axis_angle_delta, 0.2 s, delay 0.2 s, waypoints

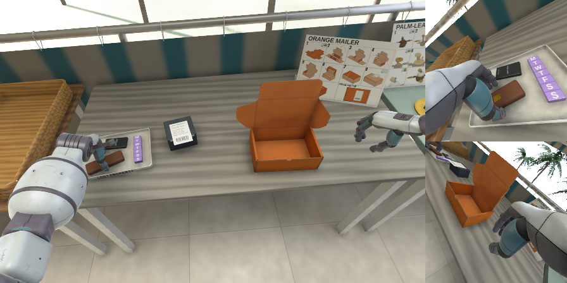R 638 -254 934, 12 7 -99, 83 53 14, 31, tips 22 32 153, 30 84 154, 6 83 154. L 748 713 815, 0 0 -100, -91 -41 0, 69, tips 22 -14 153, 30 -103 155, 6 -103 155. Base. Camera 167 278 1590, 63 -1 -78, -7 -100 -4

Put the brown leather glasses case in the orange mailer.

right position: 0.0 0.0 0.0; gripper: 3.1; thumb: 0.0 0.0 0.0; index: 0.0 0.0 0.0; middle: 0.0 0.0 0.0
left position: 0.0 0.0 -1.3; rotation: 0.82 -0.57 -0.07 0.2; gripper: 5.6; thumb: 0.0 -1.0 0.0; index: 0.0 0.6 -0.1; middle: 0.0 0.4 0.0
base: 0.0 0.0 0.0
